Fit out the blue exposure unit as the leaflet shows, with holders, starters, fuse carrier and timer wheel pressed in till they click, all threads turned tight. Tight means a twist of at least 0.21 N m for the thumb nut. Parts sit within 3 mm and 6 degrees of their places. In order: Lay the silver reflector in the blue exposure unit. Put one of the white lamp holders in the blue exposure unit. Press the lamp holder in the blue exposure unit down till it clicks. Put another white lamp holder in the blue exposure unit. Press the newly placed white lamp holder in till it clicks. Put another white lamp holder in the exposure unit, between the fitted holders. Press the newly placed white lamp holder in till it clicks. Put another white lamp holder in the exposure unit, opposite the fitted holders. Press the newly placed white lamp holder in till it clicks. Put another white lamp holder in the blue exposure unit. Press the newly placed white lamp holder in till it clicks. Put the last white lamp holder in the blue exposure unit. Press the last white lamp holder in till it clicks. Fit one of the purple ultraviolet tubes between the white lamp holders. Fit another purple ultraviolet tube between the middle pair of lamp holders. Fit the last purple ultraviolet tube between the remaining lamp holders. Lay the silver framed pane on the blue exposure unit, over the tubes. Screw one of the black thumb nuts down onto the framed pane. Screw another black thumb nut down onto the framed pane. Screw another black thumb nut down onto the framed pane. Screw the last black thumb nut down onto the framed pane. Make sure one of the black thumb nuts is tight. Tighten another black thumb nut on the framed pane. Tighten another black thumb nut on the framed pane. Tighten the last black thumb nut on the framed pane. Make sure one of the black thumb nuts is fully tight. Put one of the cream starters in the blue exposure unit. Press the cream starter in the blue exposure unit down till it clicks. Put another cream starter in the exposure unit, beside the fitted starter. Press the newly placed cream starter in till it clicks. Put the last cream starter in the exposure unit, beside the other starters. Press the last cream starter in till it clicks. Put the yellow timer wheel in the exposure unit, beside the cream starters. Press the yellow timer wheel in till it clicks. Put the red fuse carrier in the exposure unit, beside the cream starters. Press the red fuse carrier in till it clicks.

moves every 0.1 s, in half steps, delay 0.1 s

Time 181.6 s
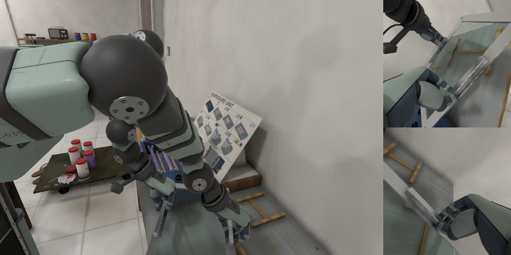C524 R530611340501600501600500491007t513526604i519544605m502547606r490546601e480510305 L484612356502600500400502508001t513471604i514454605m505463554r492464547e469506387

R498494509
R500496500500500500500
R500496498
B500501501
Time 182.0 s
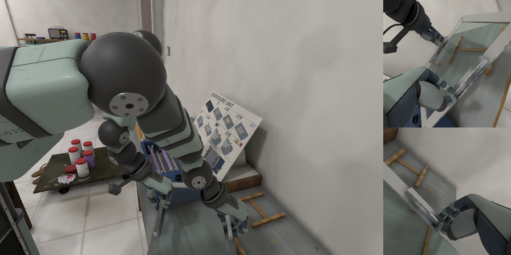C524 R530611342501600501600499496007t513526604i519544605m502547606r490546601e480509306 L483612356503600500400503503001t513471604i514453605m505463554r492464547e468507384

Rt504529486m502487492 L496498501 B500507506
B499517515
B499530526
B498541537
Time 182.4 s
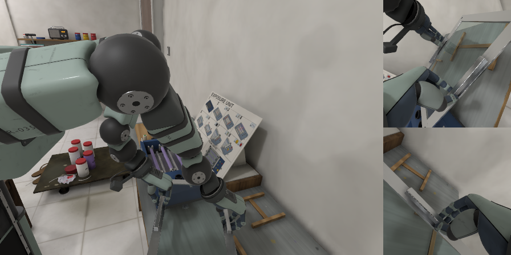C524 R529611350501600502600499499007t513525604i519544605m502547606r490546601e480509311 L482612362503600501400503500001t513471604i514453605m505463554r492464547e467507389

B497550545
B496555550
B496559552
B496559553
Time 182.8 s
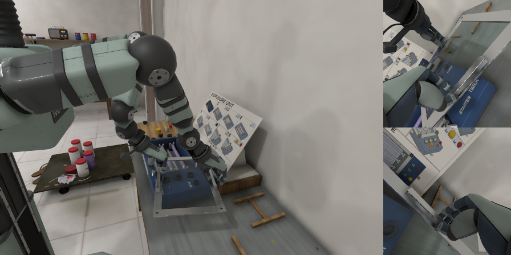C524 R522611395500600501599499513007t513525604i519544605m502547606r490546601e480509345 L474612400502600500401502486001t513471604i514454605m505463554r492464547e457507420

B496557551
B496553548
B497546541
B498536533
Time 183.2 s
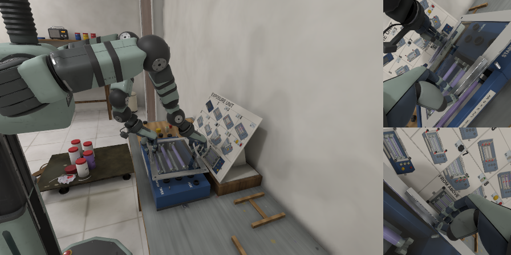C524 R508611439500600501596499528007t513525604i519544605m502547606r490546601e473509384 L459612437503600500404503471001t513471604i514453605m505463554r492464547e439507455

B499525523
B500512511
hold
hold
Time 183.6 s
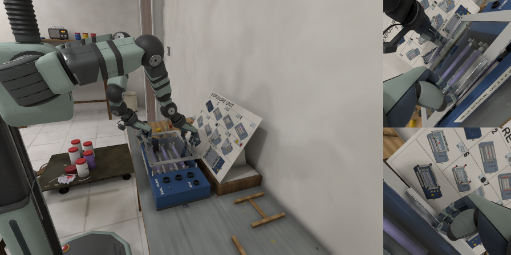C524 R500611455501600501594499534007t513525604i519544605m502547606r490546601e468509402 L452612450503600500406503465001t513471604i514453605m505463554r492464547e428507470

hold
hold
hold
hold
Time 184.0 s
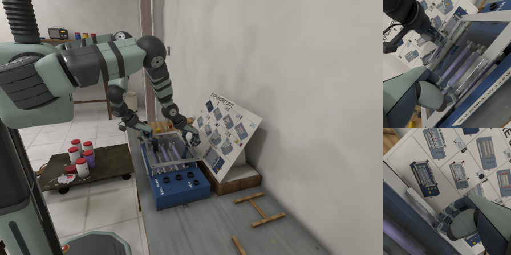C524 R501611453500600502594499534007t513525604i519544605m502547606r490546601e469509401 L453612449502600501406503466001t513471604i514453605m505463554r492464547e429507470

hold
hold
R498498499502500500500
R492508502507500503500 L494506499507498503500e505516495
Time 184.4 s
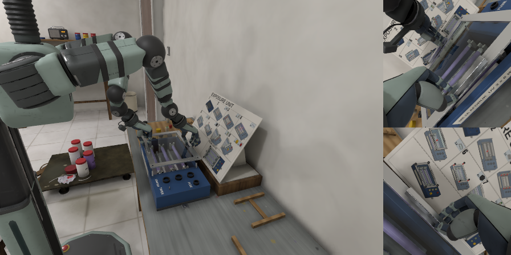C524 R501611454500600502594499534007t513525604i519544605m502547606r490546601e469509402 L452612449502600501406503466001t513471604i514453605m505463554r492464547e429507470

R489516505509498504500 L488512503511498504500
R493512504507498503500
hold
hold
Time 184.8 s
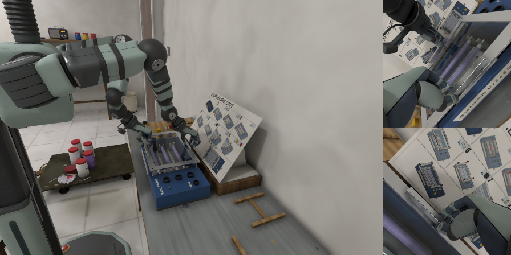C524 R500614455499600507594499535007t513526604i520544605m502547606r490546601e470511400 L451614450501600506406503465001t513472604i514454605m505463554r492464547e430510467

hold
hold
hold
R496496501 L495498497
hold
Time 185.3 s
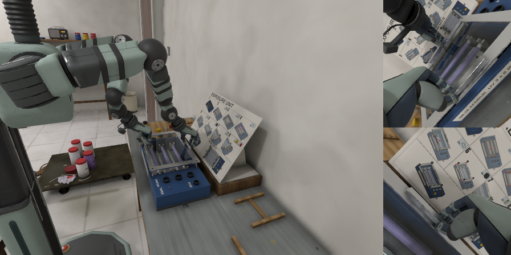C524 R500614455499600507594499535007t513526604i520544605m502547606r490546601e470511400 L451614450501600506406503465001t513472604i514454605m505463554r492464547e430510467

hold
hold
R498500499 L496502501e500512516
R498504499502502500500 L496506501502500500500e501520520
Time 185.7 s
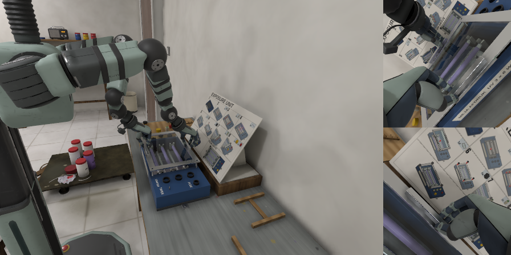C524 R500614455499600507594499535007t513526604i519544605m502547606r490546601e470511401 L451614450501600506406503465001t513472604i514454605m505463554r492464547e430510467

R498504500 L496508501e501520520
R498504500 L496508501e500518518
R498504500 L496506499
R498506499t503530486i497484491m502486492 L496506499
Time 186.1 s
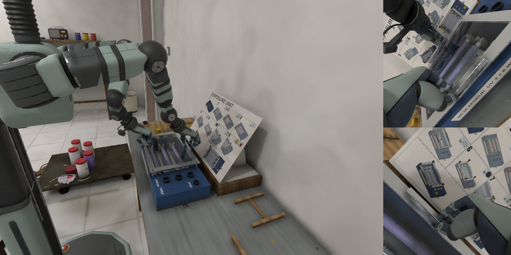C524 R500616455499600507594498534007t513525604i519544605m502547606r490546601e470513401 L451616450501600506406503465001t513472604i514454605m505463554r492464547e430514470

R498506499 L498506499
R498504499 L498506499
Ri499486493 L496504499
R498498500
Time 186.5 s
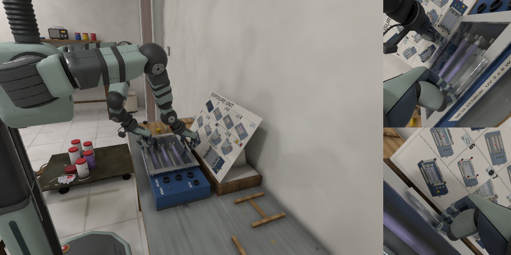C524 R500617455499600507594498534007t513526604i517544605m502547606r490546601e470514401 L451618450501600507406503465001t513472604i514454605m505463554r492464547e430516470

hold
Ri500487494
R498498499
R498502499 L498504499
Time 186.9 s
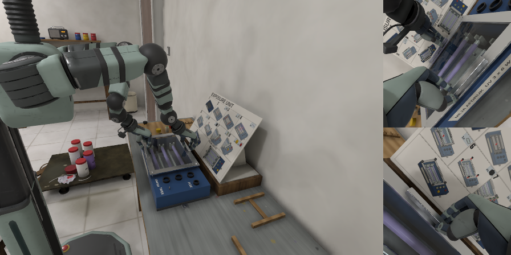C524 R500617455499600507594498534007t513526604i515544605m502547606r490546601e470515401 L451618450501600507406503465001t513471604i514453605m505463554r492464547e430516470

R498508499i501488495 L498510499
R498512499 L498514499e499518513
R498512499 L496512499e497522521
R500508498 L498508499e498518517
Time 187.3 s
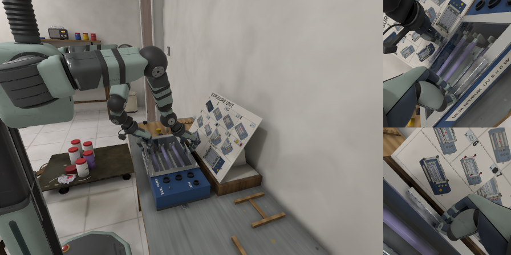C524 R499620455499600508594498534007t512526604i514545605m502547606r490546601e470516402 L451621450501600507406503465001t513472604i514454605m505463554r492464547e431519471

R500504498 L498506499e497516515
R498500499
R498498499 L495500497
hold
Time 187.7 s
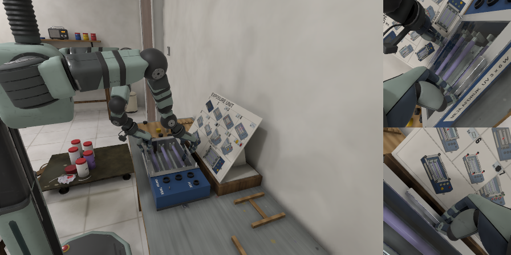C524 R500621455499600507594498534007t513526604i514545605m502547606r490546601e470518402 L451622450501600507406503465001t513471604i514454605m505463554r492464547e430522473

hold
Rt501516495i502494498m502492496 Lt502484495i503515494
Rt500501500i500499500m500499500r500499500 L496498499t500501500i500501500
Rt500499500i500501500m500501500r500501500 Li499500500
Li498500500
Rt500500499i499501500m499502500r500502500 Lt500500499i499500499
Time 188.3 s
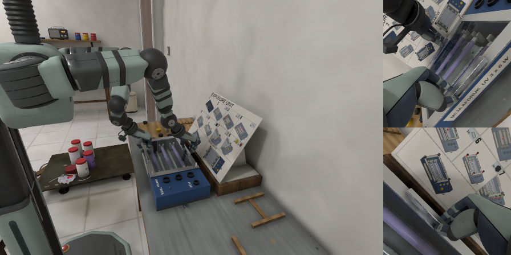C524 R500621455499600508594498534010t512523604i514546605m502547606r490546602e470518402 L451622450501600507406503465004t513473604i514451606m505463554r492464547e430522473

Ri499501500m500502500r500502500 Lt500501500i500500499
Rt500496500i499505500m500506500r500506500 Lt500505500i499496499m500500501
R498496500t500493500i501511500m500510500r500509500 L498496499t500508501i499490499m500501504r500501504
R498482499t500490500i502514500m501512499r500512501 L498482499i499488498r500502505
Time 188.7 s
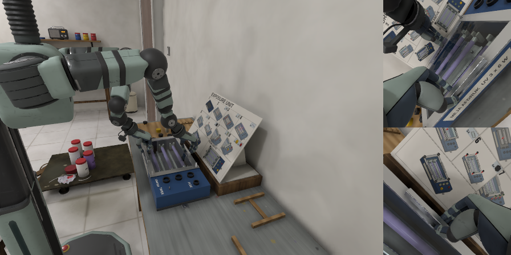C524 R500621455499600508594499534016t512522604i513549605m502551606r490550601e470518402 L451622450501600507406503465007t513476604i513449605m505463554r492464547e430522473

R497468497t500493500i503512500m501510499r500511501 L498468499t500504500i500493500m500502504r500502506
R494452481498498500500t500498500i503507500 L498464500t500501500m500501503r500501505
R491444461 L498464500m500500505
R492442438498496500500 L498458499m500499504
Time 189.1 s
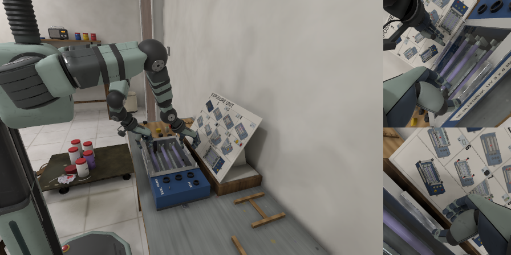C524 R499613452499600507594499535035t512514604i516562605m503563605r490562602e470512400 L451616450501600506406503465016t513481604i513440605m505465559r492467554e430517473

R491444418498494499500t500501500 L498456499i500501500
R491444408498494499500 L498470499
R490446406498494499500
R491450408496494501500
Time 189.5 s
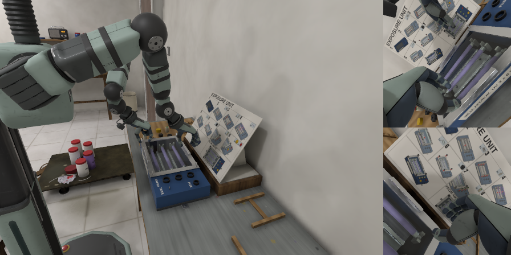C524 R498601434500600505592498539035t512515604i517562605m503563605r490563602e472497386 L451608450501600506406503465016t513481604i513441605m505464562r492467555e428510474

R491450410496494501500
R489448408498494499500e489458392
R489450408498494499500
R489450408496492501500
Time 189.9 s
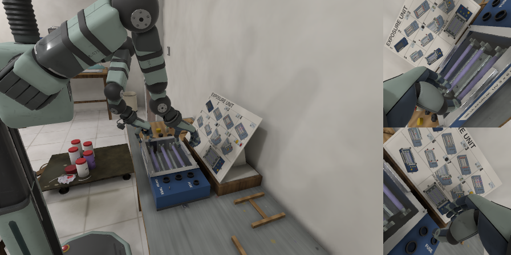C524 R497590413501600503590498543035t512515604i517562605m503563605r490563602e470486364 L451609450501600506406503465016t513481604i513441605m505464562r492467555e428510474

R489454416496494501500
R490470449498496500500
hold
hold
